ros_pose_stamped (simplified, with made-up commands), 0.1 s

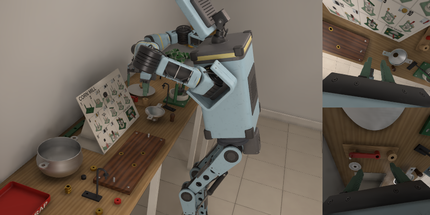R 533 -103 119, -12 30 -95, -93 -37 0, 76. L 363 178 230, 0 0 -100, 14 -99 0, 26. Base. Camera -198 1721 1020, 26 -85 -47, -93 -34 10
right_pose: {position: {x: 0.5333, y: -0.1033, z: 0.1187}, orientation: {x: -0.817, y: 0.552, z: 0.136, w: 0.092}}
right_gripper: {position: 0.0764}
left_pose: {position: {x: 0.3628, y: 0.1775, z: 0.2304}, orientation: {x: -0.997, y: -0.072, z: 0.002, w: 0.000}}
left_gripper: {position: 0.0256}
base: {forward: 0.0000, left: 0.0000, turn_left: 0.000}

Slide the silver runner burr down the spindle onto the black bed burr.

right_pose: {position: {x: 0.5479, y: -0.0858, z: 0.1105}, orientation: {x: -0.778, y: 0.603, z: 0.139, w: 0.110}}
left_pose: {position: {x: 0.3629, y: 0.1776, z: 0.2304}, orientation: {x: -0.997, y: -0.072, z: 0.002, w: 0.000}}
base: {forward: -0.0001, left: -0.0001, turn_left: 0.000}
